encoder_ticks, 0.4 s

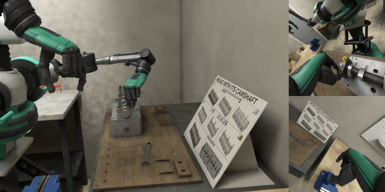R joints 113 88 -49 120 -81 107 -147, 348 -346 1215, 0 0 -100, 100 1 0, 30, tips 15 16 125, 15 78 126, 6 44 74, -10 40 66, -22 39 59. L joints 107 44 -92 76 135 -98 -93, 491 176 1010, -3 -5 -100, 63 77 -6, 2, tips 15 -35 124, 16 -57 126, 7 -45 63, -10 -42 56, -22 -41 51. Torso joints 222. Base. Camera 492 -945 1341, 5 97 -26, 100 -6 -5
3336,3045,1494,3419,1127,3260,380,30,15,16,125,15,78,126,6,44,74,-10,40,66,-22,39,59,3261,2549,1002,2909,3584,928,991,2,15,-35,124,16,-57,126,7,-45,63,-10,-42,56,-22,-41,51,222,0,0,2048

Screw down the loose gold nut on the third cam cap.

3337,3044,1496,3420,1129,3263,382,30,15,16,125,15,78,126,6,44,74,-10,40,66,-21,39,60,3284,2663,987,3045,3569,1117,1227,0,15,-37,123,16,-55,125,7,-45,63,-10,-43,56,-22,-41,51,222,0,0,2048
